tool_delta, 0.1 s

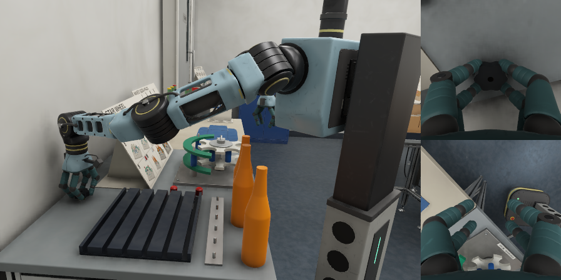R 271 303 1325, 4 100 1, 76 -2 -65, 45, tips 19 -31 131, 19 31 131, -19 31 131, -19 -31 131. L -382 428 815, 0 100 0, -40 0 -91, 21, tips 19 18 130, 19 -19 131, -19 -19 130, -19 19 130. Base. Camera 426, 1 29 96, 100 -4 0

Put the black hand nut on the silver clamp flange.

R500500500500500500501t500500500m500500500r500499500 L507497491500500498485t499476487i500537478m500536479r500463478 B500500500
